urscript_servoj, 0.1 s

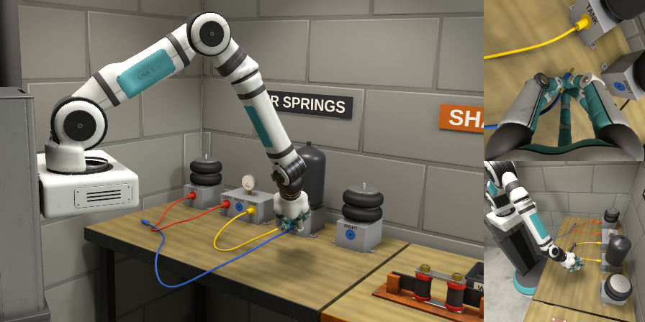R joints 9 49 102 78 32 -18, 674 35 97, 39 47 -79, 54 -81 -21, 9, tips 0 -10 145, 10 -3 143, 6 10 143, -7 14 144, -13 -7 145. Torso joints 823. Base. Camera -171 -1192 591, 47 86 -20, 88 -47 3
servoj([0.1589, 0.8556, 1.7802, 1.3557, 0.5658, -0.3206])
rq_move(240)
set_thumb([0.000, -0.010, 0.145])
set_index([0.010, -0.003, 0.143])
set_middle([0.006, 0.010, 0.143])
set_ring([-0.007, 0.014, 0.144])
set_little([-0.013, -0.007, 0.145])
set_torso([0.823])
set_base([0.000, 0.000, 0.0000])

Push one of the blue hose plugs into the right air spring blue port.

servoj([0.1692, 0.9227, 1.6741, 1.4343, 0.5002, -0.2616])
rq_move(255)
set_thumb([0.000, -0.006, 0.142])
set_index([0.005, -0.002, 0.140])
set_middle([0.003, 0.004, 0.140])
set_ring([-0.005, 0.006, 0.140])
set_little([-0.005, -0.002, 0.140])
